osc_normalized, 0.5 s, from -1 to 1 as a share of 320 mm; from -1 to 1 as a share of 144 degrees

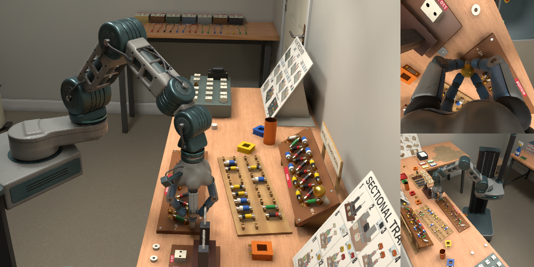R 201 -497 65, 0 0 -100, 73 68 0, 29, tips 0 -23 158, 25 0 158, 0 24 159, -24 0 158. Base. Camera -587 -1161 794, 70 57 -44, 64 -77 1

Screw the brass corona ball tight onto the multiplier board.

[0.000, 0.001, 0.001, 0.000, 0.001, -0.444, 0.86, 0.000, 0.034, -0.024, -0.079, 0.000, -0.037, 0.000, -0.076, -0.038, 0.069, 0.000, -0.041, 0.000, 0.000, 0.000]
